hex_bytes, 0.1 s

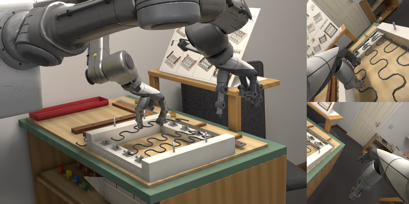R 186 357 1217, 0 100 0, 82 0 57, 104, tips 9 -10 133, 26 112 135, 7 113 135, -11 43 72. L -32 493 1548, -7 99 11, -82 0 -57, 53, tips 13 -15 134, 26 -84 135, 6 -85 135, -11 -47 60. Base. Camera 592, -1 26 96, 100 5 0

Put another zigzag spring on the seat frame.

8008008008008008000008008008008008008008008008008008008008007FF807800800800A1E800800800800800800800800800800800800800800800
